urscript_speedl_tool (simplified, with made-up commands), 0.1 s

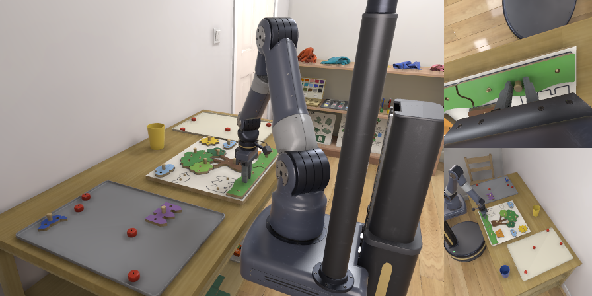R 97 586 1104, 0 100 0, -42 0 -91, 26. Base. Camera 1449, 0 39 92, 100 -1 0

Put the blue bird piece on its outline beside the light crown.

speedl(in_tool([0.003, 0.001, -0.023, 0.00, 0.00, 0.00]), a=5)
rq_move(196)
set_base([0.000, 0.000, 0.00])
